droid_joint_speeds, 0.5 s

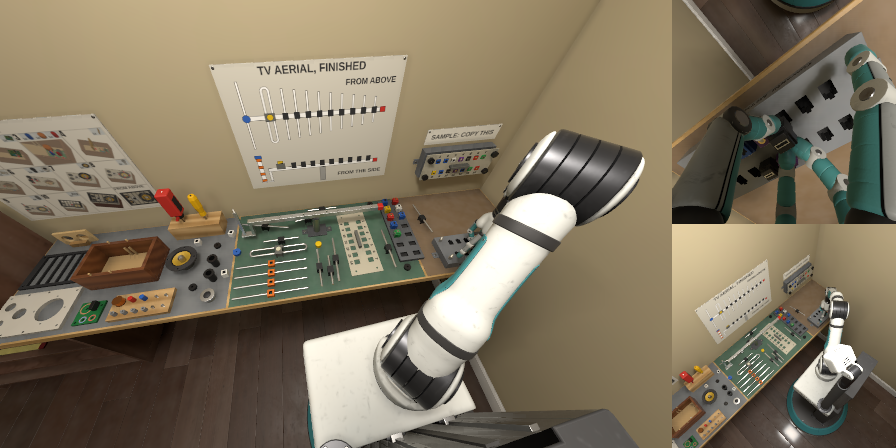R joints 56 29 102 0 48 -52, 361 -443 78, 0 0 -100, 100 -6 0, 18, tips 0 -19 146, 90 -29 145, 6 15 145, -6 15 144, -89 -29 145. Torso joints 665. Base. Camera 16 167 758, 63 -14 -77, -23 -97 0

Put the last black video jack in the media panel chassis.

[-0.02, 0.07, -0.03, -0.05, 0.00, 0.02, 0.86, 0.000, 0.001, -0.002, 0.000, 0.000, 0.000, 0.005, -0.003, 0.002, -0.006, -0.001, 0.002, 0.000, 0.000, 0.000, 0.000, 0.000, 0.000, 0.000]
